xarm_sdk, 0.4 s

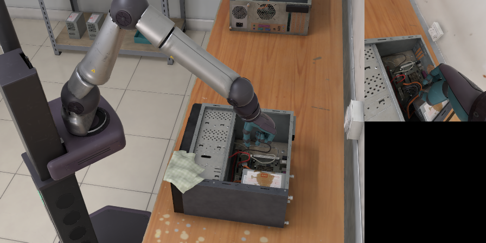R 444 -346 206, -25 5 -97, 95 -20 -26, 10, tips 14 29 124, 15 64 126, 6 44 75, -10 40 66, -22 40 60. Camera -205 -1105 1252, 35 63 -69, 84 -53 -7
arm.set_servo_cartesian([444.2, -346.0, 205.9, -165.2, 0.4, 78.3])
arm.set_gripper_position(89)
arm.move_thumb(14.4, 29.3, 124.2)
arm.move_index(15.0, 64.4, 125.7)
arm.move_middle(6.2, 44.2, 74.7)
arm.move_ring(-9.8, 40.2, 65.9)
arm.move_little(-21.8, 39.5, 59.6)

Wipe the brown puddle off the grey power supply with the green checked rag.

arm.set_servo_cartesian([444.3, -346.1, 205.8, -165.1, 0.4, 78.3])
arm.set_gripper_position(191)
arm.move_thumb(14.5, 18.2, 126.2)
arm.move_index(15.0, 78.4, 127.7)
arm.move_middle(5.2, 45.2, 87.7)
arm.move_ring(-9.8, 40.2, 69.9)
arm.move_little(-20.8, 38.5, 60.6)
